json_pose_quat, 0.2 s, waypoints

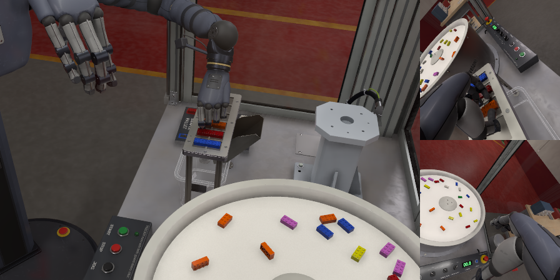R 611 -11 1379, 0 0 -100, 100 0 0, 96, tips 15 -12 123, 21 106 124, 4 106 125, -13 107 122, -28 104 102. L 431 406 977, -2 2 -100, -60 80 2, 11, tips 18 -29 106, 17 -65 108, 6 -43 74, -10 -40 66, -21 -39 59. Base. Camera 1146 -297 1721, -55 56 -62, 68 73 6
{"right": {"position": [0.611, -0.011, 1.379], "rotation": [0.000, -0.707, -0.707, 0.000], "gripper": 0.096, "thumb": [0.015, -0.012, 0.123], "index": [0.021, 0.106, 0.124], "middle": [0.004, 0.106, 0.125], "ring": [-0.013, 0.107, 0.122], "little": [-0.028, 0.104, 0.102]}, "left": {"position": [0.431, 0.406, 0.977], "rotation": [0.005, 0.318, -0.948, -0.011], "gripper": 0.011, "thumb": [0.018, -0.029, 0.106], "index": [0.017, -0.065, 0.108], "middle": [0.006, -0.043, 0.074], "ring": [-0.010, -0.040, 0.066], "little": [-0.021, -0.039, 0.059]}, "base": [0.000, 0.000, 0.000]}

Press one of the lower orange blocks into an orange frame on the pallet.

{"left": {"position": [0.431, 0.407, 0.971], "rotation": [-0.004, 0.318, -0.948, 0.016], "index": [0.017, -0.066, 0.108]}}
